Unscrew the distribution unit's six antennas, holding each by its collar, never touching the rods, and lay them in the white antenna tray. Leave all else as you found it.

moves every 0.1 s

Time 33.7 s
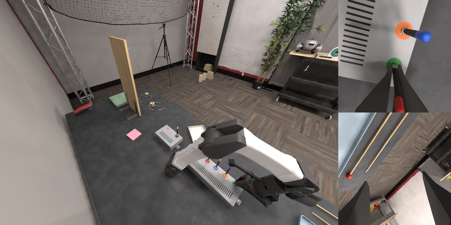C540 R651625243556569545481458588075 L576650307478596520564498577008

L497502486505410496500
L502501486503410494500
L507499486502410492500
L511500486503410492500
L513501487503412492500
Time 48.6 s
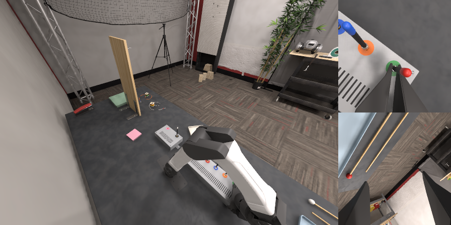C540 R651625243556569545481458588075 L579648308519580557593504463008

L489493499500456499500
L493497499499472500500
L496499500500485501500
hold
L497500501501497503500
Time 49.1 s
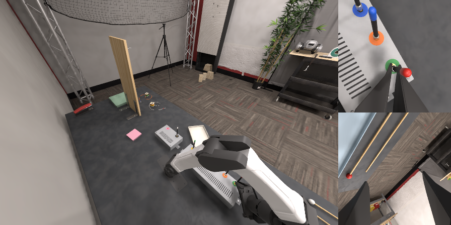C540 R651625243556569545481458588075 L578646307498580560600501502008

hold
hold
L499497499489499501500
L499493501479498500500
L500492510468491498500
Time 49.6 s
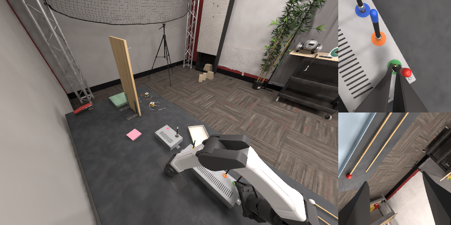C540 R651625243556569545481458588075 L577646308494583555600504504008

L501491521461482495500
L503493535459473492500
L505500544459468491500
L503506550463467490500
L500507553466468488500
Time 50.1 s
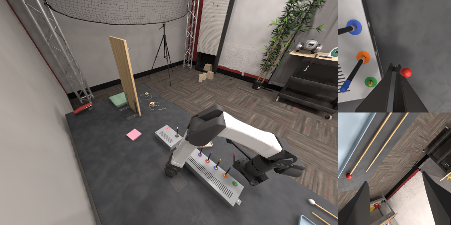C540 R651625243556569545481458588075 L578644325490598515592503540008

L496504557470470485500
L492502559474472483500
L489500560477473481500
L487500559478473480500
L488500558479471478500
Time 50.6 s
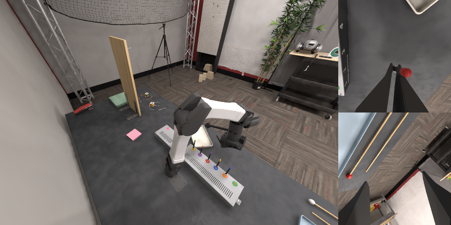C540 R651625243556569545481458588075 L572645350507599487568505573008

L490499557480469475500
L492500558482468473500
L495501558484466471500
L497509561486466469500
L499517563488466468500
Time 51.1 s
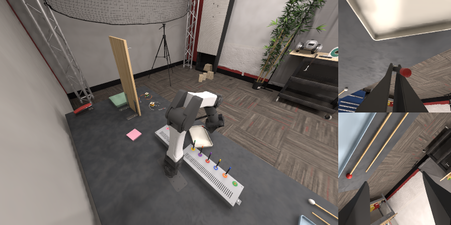C540 R651625243556569545481458588075 L566647372536591480534507594008

L500524561491470469500
L502529556495474471500
L502531542496481478500
L501529527498488485500
L502522513498494491500
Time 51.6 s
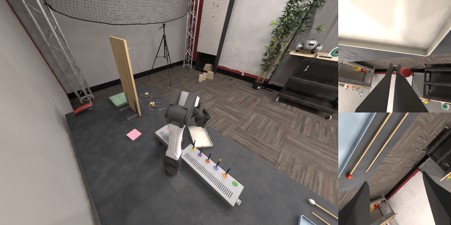C540 R651625243556569545481458588075 L561657391563577491503508600008

L501516503497497496500
L501512498
hold
hold
hold
L501516502499501498500
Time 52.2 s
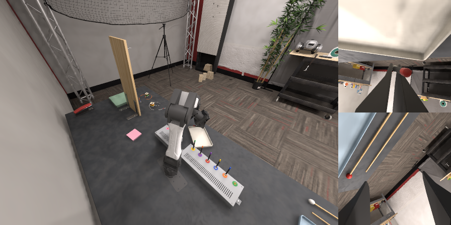C540 R651625243556569545481458588075 L561659392565576492502508600008

L500524505501502497500
L500529505
L499528502500501498500
L499521499499501498500
L501513499499501498510
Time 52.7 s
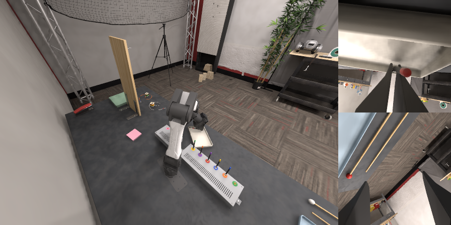C540 R651625243556569545481458588075 L561665392565576492503509600008

L501509499499501498509
hold
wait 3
L501491501500500498500
L501477502501501499500
L497469491500504503500
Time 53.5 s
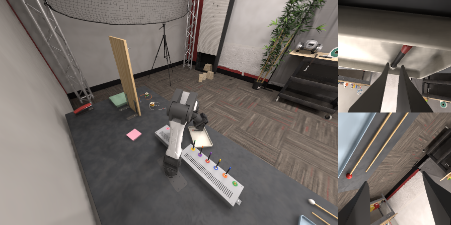C540 R651625243556569545481458588075 L561666392565576492503509600017

L493462477499510509510
L488455462502520516500
L482453448505530523500
L482456439508536526500
L481459437511539526500
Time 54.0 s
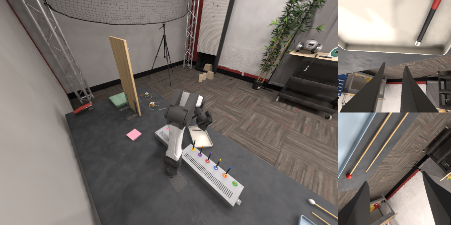C540 R651625243556569545481458588075 L561655384555582483517508598027

L481461440514539524500
L483462443516540521500
L486463446518540518500
L489463448520541515500
L490463449521541512500
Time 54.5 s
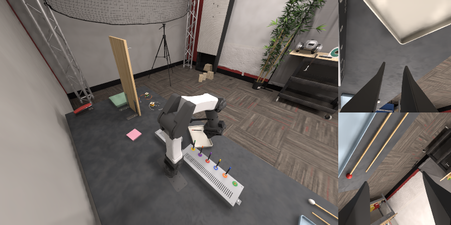C540 R651625243556569545481458588075 L559642359523595478564502577027

L491462450521541510500
L490461452522540509500
L490461453523540507500
L491464454524540506500
L493470454524541504500
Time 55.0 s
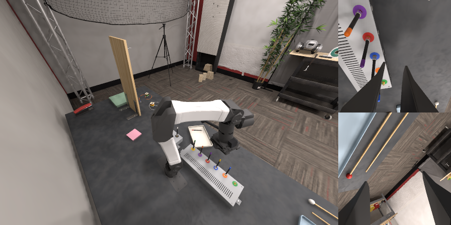C540 R651625243556569545481458588075 L559632340509599491592495539027

L498480453523542501500
L504492452521543498500
L509505453522547498500
L513519456523550500500
L521537467525549501500
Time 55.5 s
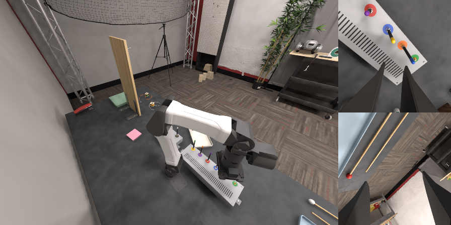C540 R651625243556569545481458588075 L560628318511599510597492475027

L530550479525545500500
L533554496521534499500
L530549508516523498500
L526538511511514498500
L522530512507509499500
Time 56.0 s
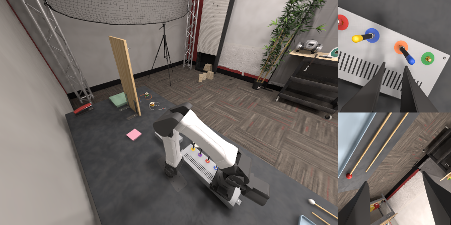C540 R651625243556569545481458588075 L564645314511596526581506441027

L517523511504505499500
L512520509501503500500
L507516507500502501500
L503513505499501502500
hold
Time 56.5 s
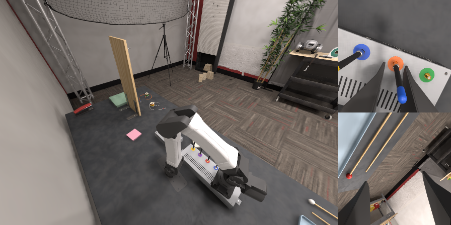C540 R651625243556569545481458588075 L568652317512595529579508439027

L499509501
L498508500
hold
L498507500499500502473
L498507500
